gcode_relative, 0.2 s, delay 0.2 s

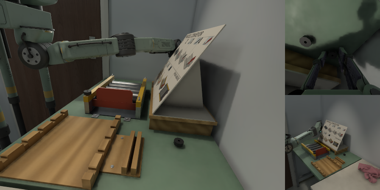R 850 306 22, 15 -23 -96, 84 54 0, 37. Base. Camera 734 -554 268, -10 93 -36, 99 13 7

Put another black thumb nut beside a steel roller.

G91 G1 X0.0 Y0.0 Z0.0 A0.0 B0.0 C0.0 S14.7
